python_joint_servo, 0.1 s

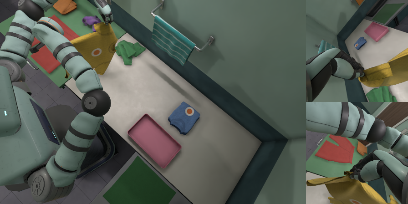R joints 125 5 -65 75 120 -72 35, 302 287 377, 0 0 -100, 6 100 0, 0, tips 12 33 105, 18 42 105, 3 41 105. L joints 83 71 -41 74 151 -111 -8, 549 296 379, 0 0 -100, -31 95 0, 0, tips 13 -32 105, 18 -41 105, 3 -39 104. Torso joints 224. Base. Camera 352 -302 1037, 24 21 -95, 84 -54 10
right.servo_j([2.177, 0.095, -1.126, 1.314, 2.100, -1.255, 0.608])
right.gripper.move(0.000)
right.move_thumb(0.012, 0.033, 0.105)
right.move_index(0.018, 0.042, 0.105)
right.move_middle(0.003, 0.041, 0.105)
left.servo_j([1.455, 1.240, -0.715, 1.287, 2.629, -1.932, -0.135])
left.gripper.move(0.000)
left.move_thumb(0.013, -0.032, 0.105)
left.move_index(0.018, -0.041, 0.105)
left.move_middle(0.003, -0.039, 0.104)
torso.move(0.224)
base.move(0.000, 0.000, 0.000)

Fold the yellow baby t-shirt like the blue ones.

right.servo_j([2.165, 0.116, -1.131, 1.348, 2.092, -1.249, 0.617])
right.move_thumb(0.018, 0.070, 0.082)
right.move_index(0.015, 0.017, 0.091)
right.move_middle(0.004, 0.030, 0.098)
left.servo_j([1.453, 1.229, -0.716, 1.296, 2.613, -1.917, -0.130])
left.move_thumb(0.018, -0.071, 0.082)
left.move_index(0.013, -0.016, 0.090)
left.move_middle(0.005, -0.029, 0.098)
